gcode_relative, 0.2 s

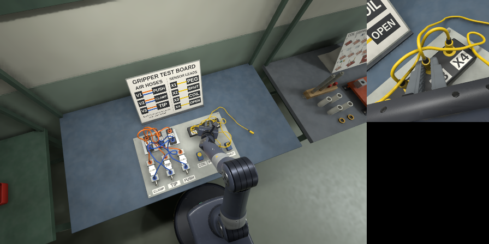R 582 -118 67, 70 -40 -60, -50 -87 0, 12. Base. Camera 249 199 1086, 35 -16 -92, -34 -94 3

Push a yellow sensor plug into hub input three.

G91 G1 X0.4 Y-0.5 Z-5.0 A0.0 B0.0 C0.0 S0.0
